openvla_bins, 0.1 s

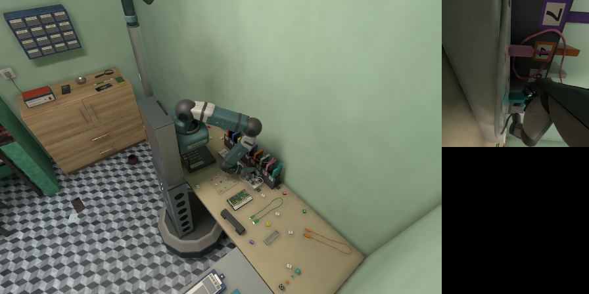R 233 221 1458, 56 83 2, 82 -55 16, 1, tips 11 36 106, 19 58 109, 7 46 62. Base. Camera 1249, 1 -69 -73

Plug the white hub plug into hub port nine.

128 128 128 119 130 122 0 128 128 128 128 128 128 128 128 128 128 128 128
